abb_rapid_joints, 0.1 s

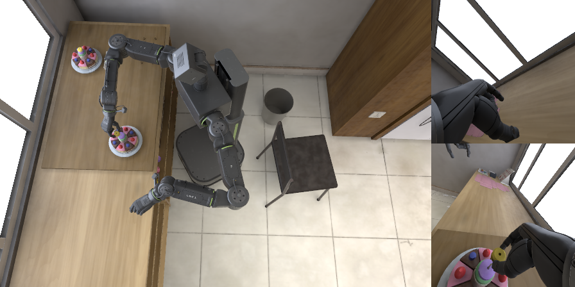R joints 86 52 -87 115 76 -53 43, 499 -87 966, -12 22 -97, 87 50 0, 13, tips 13 22 104, 13 57 105, 6 38 53, -8 36 47, -18 35 43. L joints 85 80 -79 123 46 -57 58, 542 330 1045, 38 2 -93, -92 -5 -38, 36, tips 12 -5 105, 12 -72 105, 5 -36 62, -8 -33 55, -18 -33 50. Torso joints 683. Base. Camera 359 643 2434, -18 -28 -94, -88 48 2
T_ROB_R: MoveAbsJ [86.4,51.5,-87.4,114.9,75.8,-52.6,42.6], vmax, fine, tool0;
T_ROB_R: g_MoveTo 13.0;
T_ROB_R: Set_thumb [12.6,21.6,104.1];
T_ROB_R: Set_index [12.7,56.6,105.0];
T_ROB_R: Set_middle [5.8,37.6,52.8];
T_ROB_R: Set_ring [-8.3,35.9,46.7];
T_ROB_R: Set_little [-18.3,35.4,43.0];
T_ROB_L: MoveAbsJ [85.0,80.4,-78.6,122.9,45.7,-56.8,58.1], vmax, fine, tool0;
T_ROB_L: g_MoveTo 36.3;
T_ROB_L: Set_thumb [12.3,-5.4,104.5];
T_ROB_L: Set_index [12.2,-72.2,105.2];
T_ROB_L: Set_middle [5.3,-36.3,62.2];
T_ROB_L: Set_ring [-8.4,-33.3,55.2];
T_ROB_L: Set_little [-18.0,-32.5,50.5];
Set_torso [683.2];
Set_base [0.0,0.0,0.0];

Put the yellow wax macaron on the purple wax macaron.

T_ROB_R: MoveAbsJ [86.2,52.2,-87.4,116.2,75.4,-52.7,43.3], vmax, fine, tool0;
T_ROB_R: g_MoveTo 0.0;
T_ROB_R: Set_thumb [13.7,32.9,101.2];
T_ROB_R: Set_index [14.2,45.7,101.9];
T_ROB_R: Set_middle [5.8,37.7,52.8];
T_ROB_R: Set_ring [-8.4,35.6,47.0];
T_ROB_R: Set_little [-18.1,35.4,43.0];
T_ROB_L: Set_thumb [12.3,-5.5,104.6];
T_ROB_L: Set_index [12.0,-72.3,105.2];
T_ROB_L: Set_middle [5.3,-36.9,61.5];
T_ROB_L: Set_little [-17.8,-32.5,50.5];
